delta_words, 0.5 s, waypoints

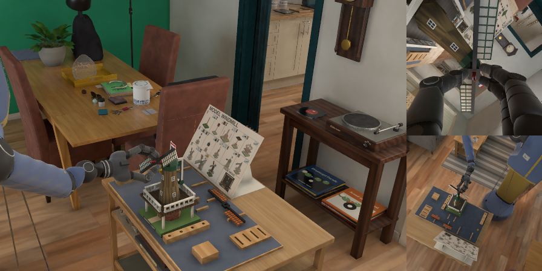R -148 835 1464, 81 14 57, -31 -72 62, 21, tips 0 -23 176, 15 20 178, -15 21 178. Base. Camera 1126, 2 44 90, 100 -4 0

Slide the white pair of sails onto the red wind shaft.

R right 0 open 3t500498500i500502500m500502500 B500500500
